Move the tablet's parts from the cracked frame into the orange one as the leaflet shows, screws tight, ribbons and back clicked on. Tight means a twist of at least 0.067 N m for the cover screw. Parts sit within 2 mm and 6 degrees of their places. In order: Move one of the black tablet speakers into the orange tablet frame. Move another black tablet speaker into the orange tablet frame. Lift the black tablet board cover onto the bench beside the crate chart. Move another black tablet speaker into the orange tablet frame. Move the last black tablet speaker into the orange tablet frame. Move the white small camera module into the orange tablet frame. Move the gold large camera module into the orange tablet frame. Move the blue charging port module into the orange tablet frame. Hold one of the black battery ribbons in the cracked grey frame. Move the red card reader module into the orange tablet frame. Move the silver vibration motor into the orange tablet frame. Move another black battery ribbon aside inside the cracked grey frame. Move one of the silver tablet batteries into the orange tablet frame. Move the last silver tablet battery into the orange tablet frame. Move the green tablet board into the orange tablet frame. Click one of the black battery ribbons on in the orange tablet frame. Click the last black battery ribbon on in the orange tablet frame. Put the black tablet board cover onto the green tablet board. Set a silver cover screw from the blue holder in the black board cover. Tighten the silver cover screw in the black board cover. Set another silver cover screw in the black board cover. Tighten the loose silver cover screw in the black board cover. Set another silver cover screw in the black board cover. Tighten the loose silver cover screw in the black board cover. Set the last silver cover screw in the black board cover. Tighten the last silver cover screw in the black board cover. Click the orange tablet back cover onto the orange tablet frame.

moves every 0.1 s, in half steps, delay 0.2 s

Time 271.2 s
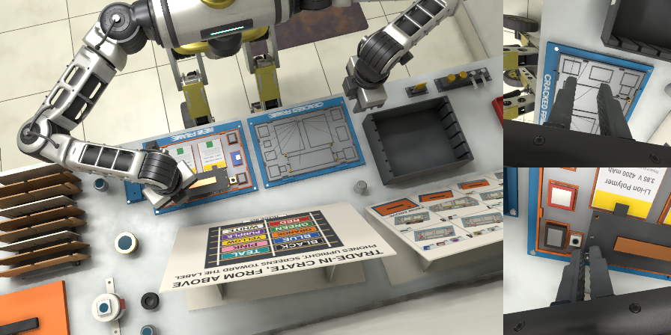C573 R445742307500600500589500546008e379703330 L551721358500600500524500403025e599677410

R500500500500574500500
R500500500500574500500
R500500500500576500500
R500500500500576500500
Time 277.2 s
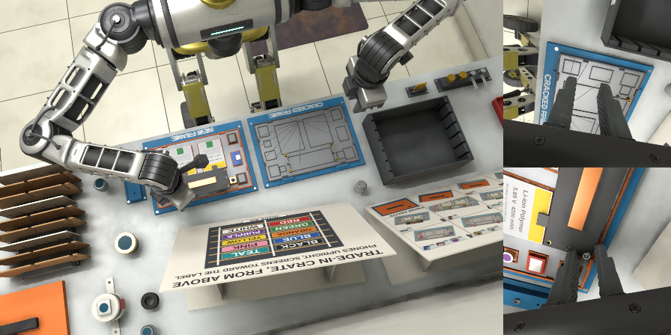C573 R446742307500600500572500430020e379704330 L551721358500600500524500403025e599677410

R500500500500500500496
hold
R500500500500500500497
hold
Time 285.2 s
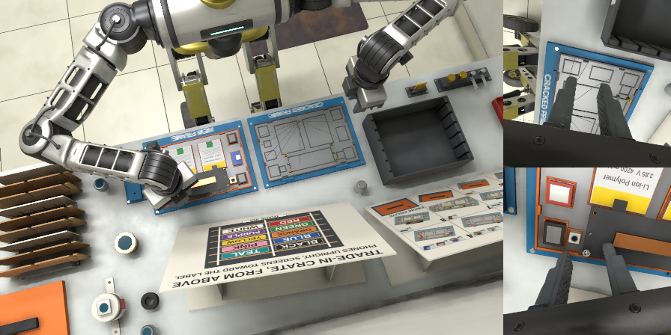C573 R446742306501600499578500562036e379704330 L551721358500600500524500403025e599677410

hold
R500500500500504500520
R500500500500506500500
R508502506501506498500
R502500501500508500500
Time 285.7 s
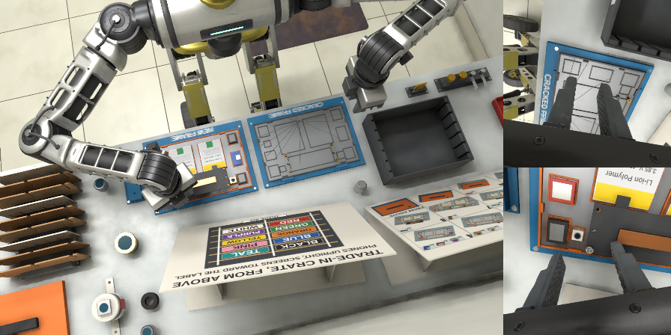C573 R446741306501600499580500560056e379704329 L551721358500600500524500403025e599677410

R498500499500510500500
R498502499500508500500
R500502500500508500500
R500500500500508500500
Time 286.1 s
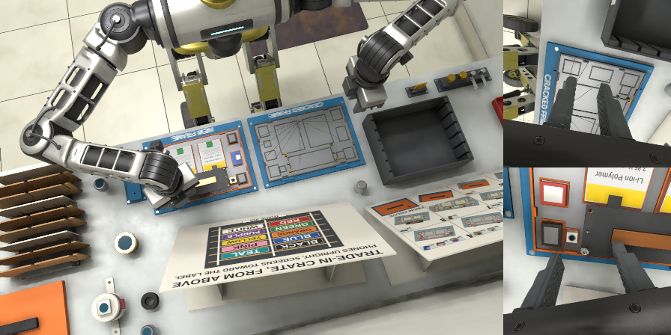C573 R446741306501600499583500555056e379704329 L551721358500600500524500403025e599677410

R500500500500508500500
R500500500500506500500
hold
hold
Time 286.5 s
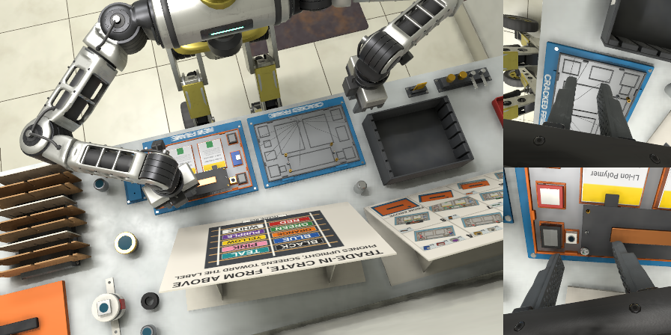C573 R446741307501600499586500551056e379704329 L551721358500600500524500403025e599677410

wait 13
R500500500500494500500
R499500502500482500500
R497500503500474500500
R497500503500478500500
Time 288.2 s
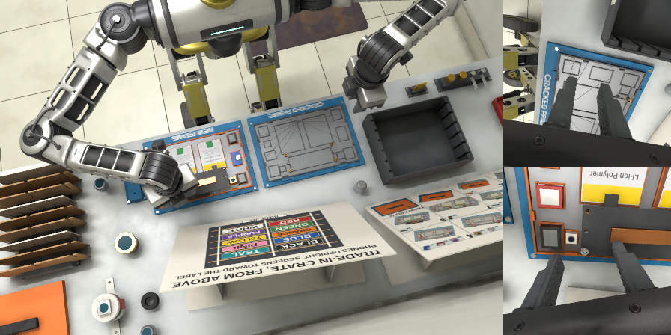C573 R446741307501600499583500556056e379704330 L551721358500600500524500403025e599677410

hold
R500500500500496500500
hold
hold
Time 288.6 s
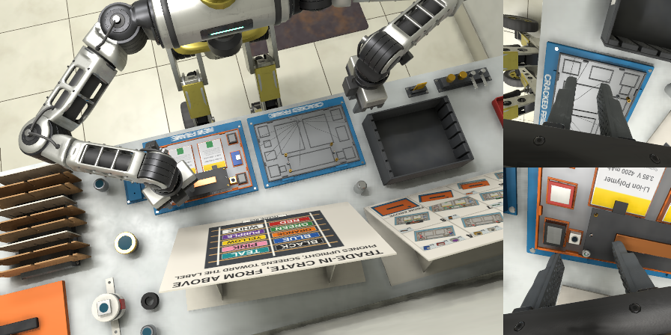C573 R446741307501600499577500564056e379704330 L551721358500600500524500403025e599677410

R499500502
hold
hold
hold
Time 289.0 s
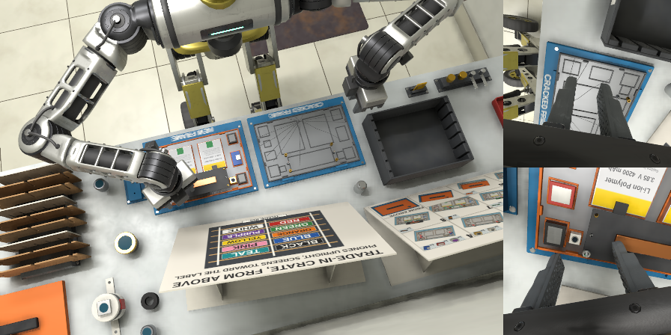C573 R446741307501600499577500564056e379704330 L551721358500600500524500403025e599677410

R500500500500500500496
hold
R500500500500500500496
hold
R500500500500500500496
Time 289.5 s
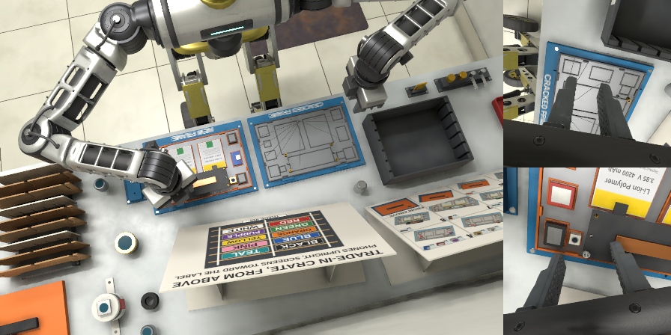C573 R446741307501600499577500564048e379704330 L551721358500600500524500403025e599677410

hold
R500500500500500500496
hold
R500500500500500500496
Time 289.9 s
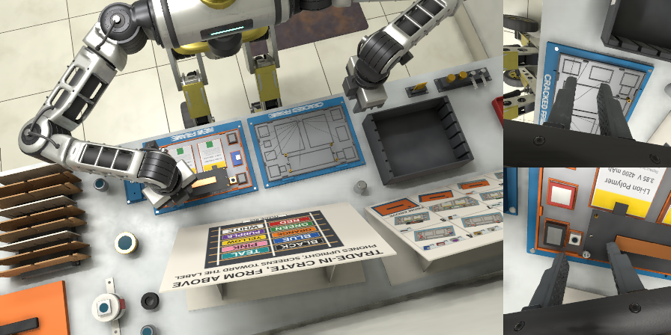C573 R446741307501600499577500564040e379704330 L551721358500600500524500403025e599677410

hold
R500500500500500500496
hold
R500500500500500500496
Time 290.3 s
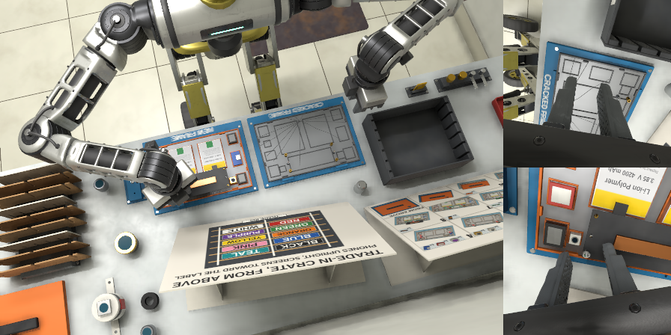C573 R446741307501600499577500564032e379704330 L551721358500600500524500403025e599677410

hold
R500500500500500500496
hold
R500500500500500500496
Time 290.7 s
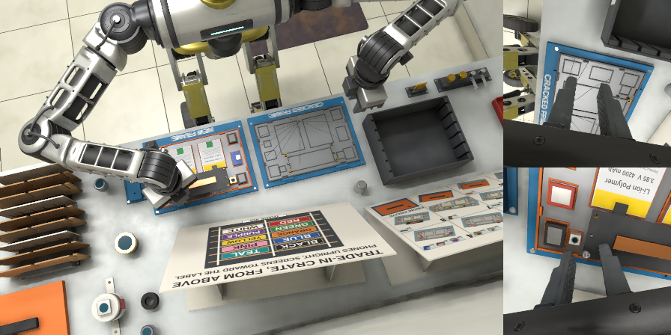C573 R446741307501600499577500564024e379704330 L551721358500600500524500403025e599677410

hold
R500500500500500500496
hold
R500500500500500500496
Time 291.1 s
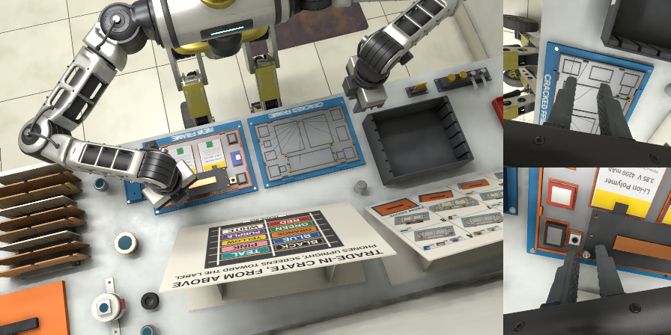C573 R446741307501600499577500564016e379704330 L551721358500600500524500403025e599677410

hold
R500500500500500500497
hold
R500500500500500500497
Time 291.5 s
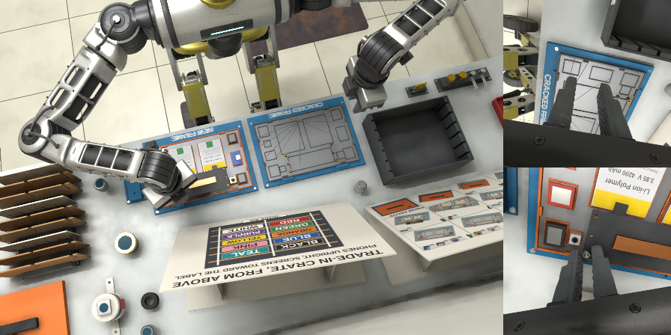C573 R445741307501600499577500564009e379704330 L551721358500600500524500403025e599677410

hold
hold
R498502499500502500497
hold
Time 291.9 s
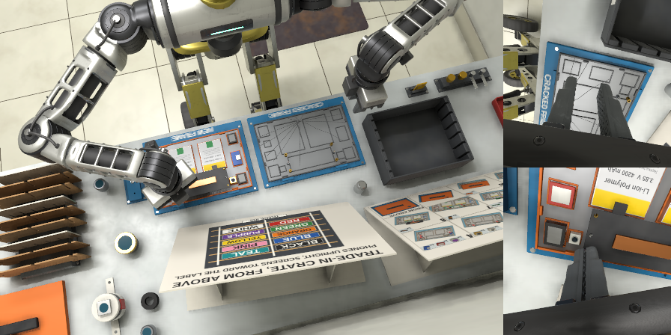C573 R446741307501600499577500564001e379704330 L551721358500600500524500403025e599677410

R500502500500500500500
hold
hold
R500500500
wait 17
R500500500500500500540
R500500500500500500540
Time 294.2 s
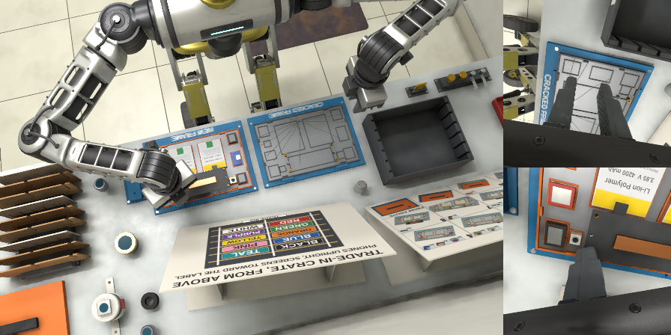C573 R445741307501600499577500564000e378704330 L551721358500600500524500403025e599677410

R500500500500500500537
hold
hold
hold
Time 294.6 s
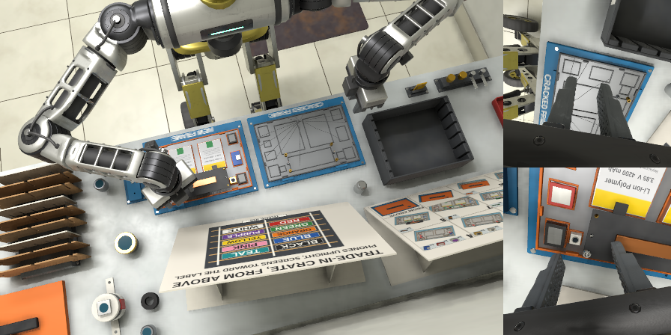C573 R445741307501600499577500564056e378704330 L551721358500600500524500403025e599677410

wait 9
R500502500
hold
R500504500
hold
R500504500
R500506500
hold
R500500500
hold
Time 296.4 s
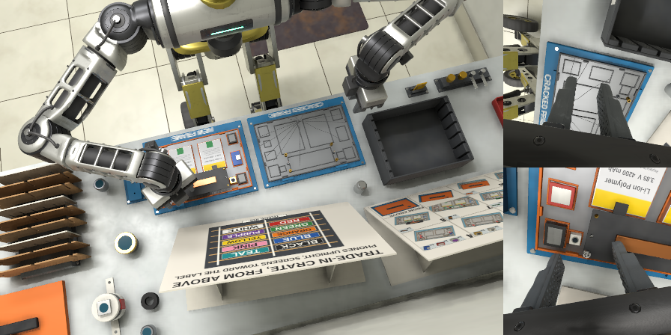C573 R445741307501600499577499564056e378704330 L551721358500600500524500403025e599677410

hold
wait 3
R500500500500500500496
hold
R500500500500500500496
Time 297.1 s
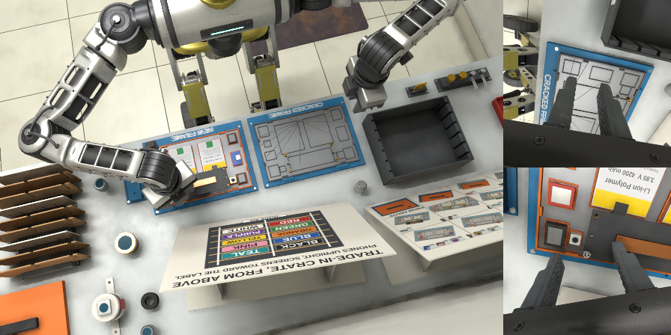C573 R445741307501600499577500564052e378704330 L551721358500600500524500403025e599677410

hold
R500500500500500500496
hold
R498500499500500500496
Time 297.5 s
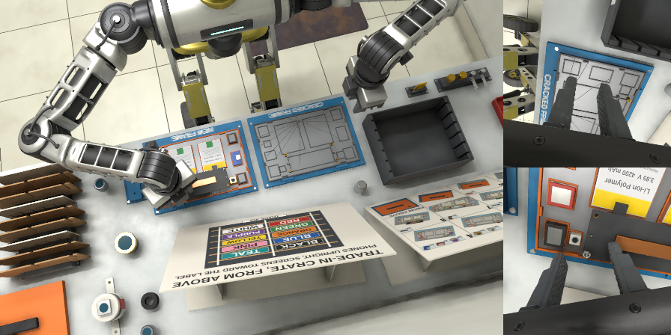C573 R446741307501600499577500564044e378704330 L551721358500600500524500403025e599677410

hold
R500500500500500500496
hold
R500500500500500500496
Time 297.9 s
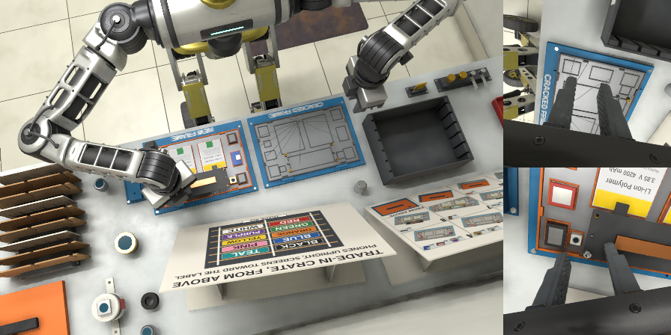C573 R445741307501600499577500564036e378704330 L551721358500600500524500403025e599677410

hold
R500500500500500500496
hold
R500500500500500500496
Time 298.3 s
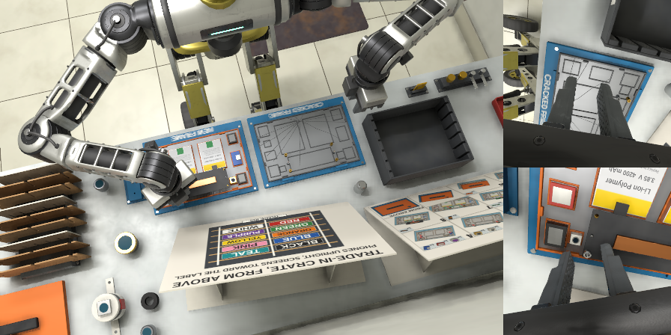C573 R445741307501600499577500564028e378704330 L551721358500600500524500403025e599677410

hold
R500500500500500500496
hold
R500500500500500500496
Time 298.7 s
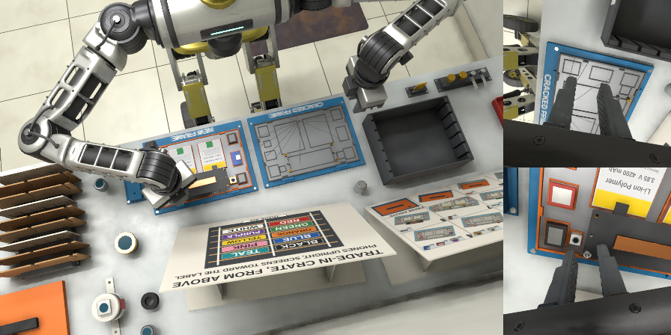C573 R445741307501600499577500564020e378704330 L551721358500600500524500403025e599677410

hold
R500500500500500500496
hold
R500500500500500500497
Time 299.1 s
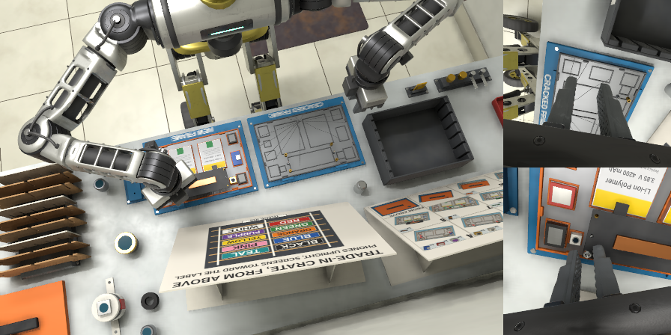C573 R445741307501600499577500564012e378704330 L551721358500600500524500403025e599677410

hold
R500500500500500500497
hold
hold
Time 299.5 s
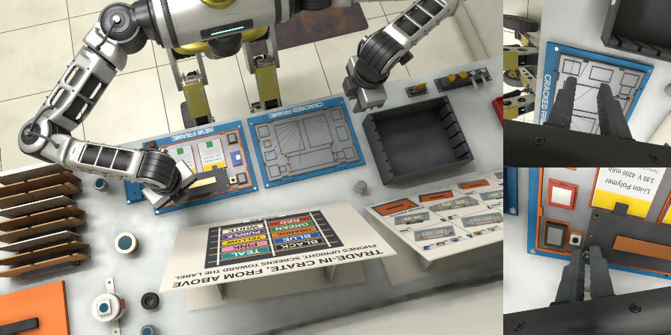C573 R445741307501600499577500564001e378704330 L551721358500600500524500403025e599677410

hold
R500500500
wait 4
R500500500500500500513
hold
hold
hold
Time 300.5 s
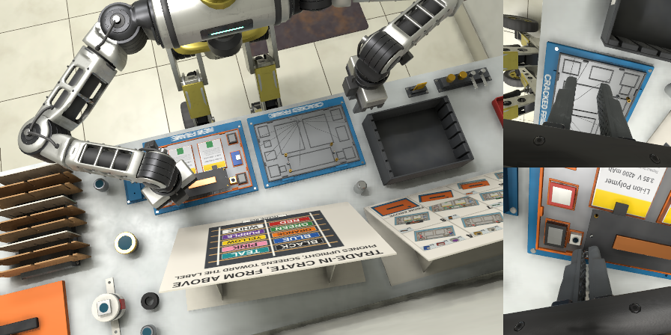C573 R445741307501600499577500564014e378704330 L551721358500600500524500403025e599677410

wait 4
R500500500500456500500
R500500500500412500500
R500500500500394500500
R500500500500392500500
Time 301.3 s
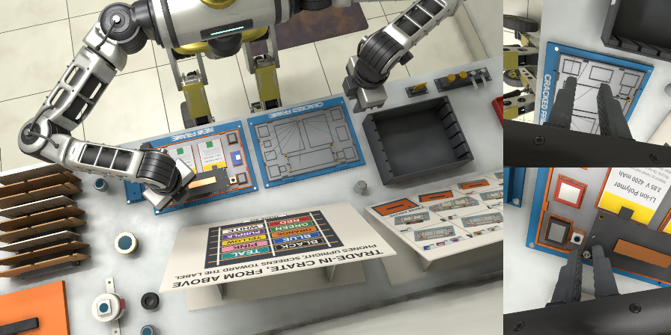C573 R445741307501600499553500585014e378704330 L551721358500600500524500403025e599677410

R500500500500392500500
R502500501500392500500
R502500501500392500500
R500500500500392500500
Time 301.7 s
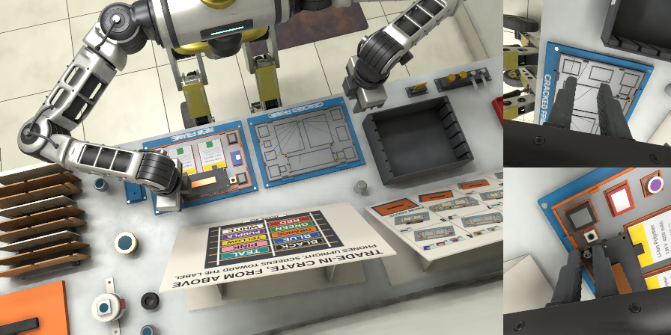C573 R445741307501600500477500597014e379703330 L551721358500600500524500403025e599677410

R500500500500392500500
R500500500500392500500
R500500500500392500500
R500498500500392500500
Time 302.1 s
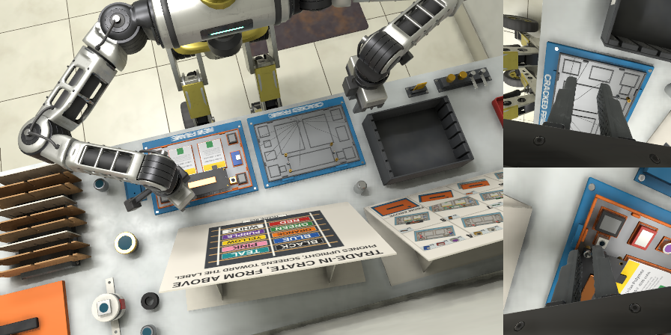C573 R446741307501600501414500551014e379703330 L551721358500600500524500403025e599677410

R500500500500392500500
R498500499500392500500
R497500501500392500500
R499500502500400500500e501490498
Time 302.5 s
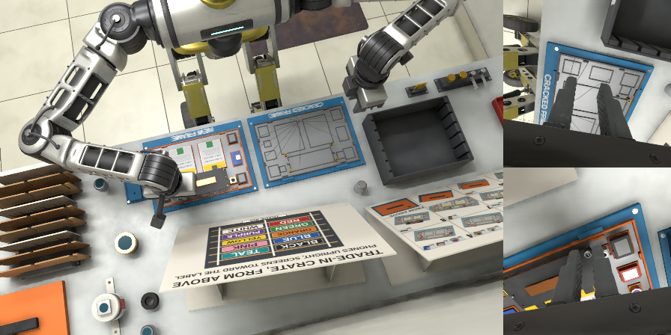C573 R446741307500600501403500474014e379703329 L551721358500600500524500403025e599677410

R499502502500436500500
R500504500500476500500
R500506500
hold
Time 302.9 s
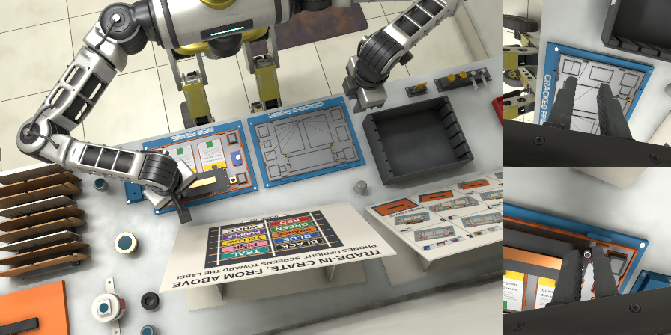C573 R445741308499600501427500432014e379702329 L551721358500600500524500403025e599677410

R498504499
hold
hold
hold
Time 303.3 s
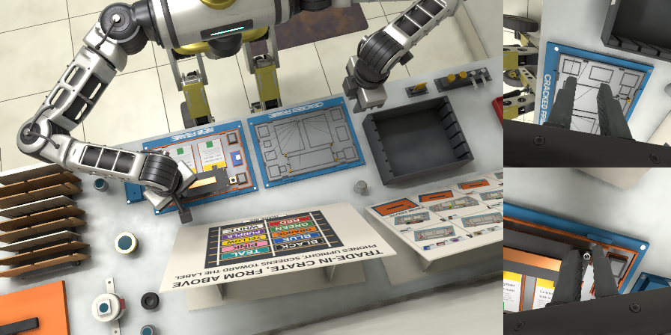C573 R445742307499600501427500432014e379702330 L551721358500600500524500403025e599677410

hold
hold
R503500499500500500494
hold
R501500498
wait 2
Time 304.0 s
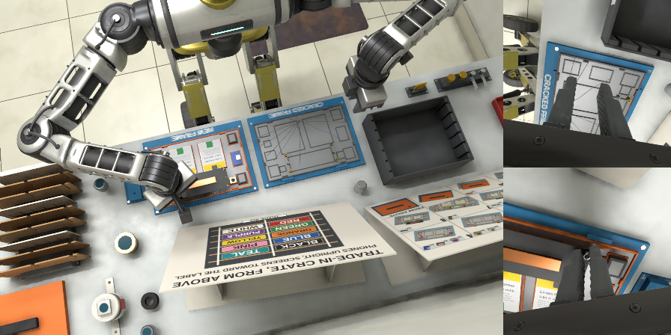C573 R445742307499600501427500432008e379702329 L551721358500600500524500403025e599677410

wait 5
R501500498500544500500
R501500498500588500500
R501500498500608500500
R503500499497610501500
R503500499497610501500
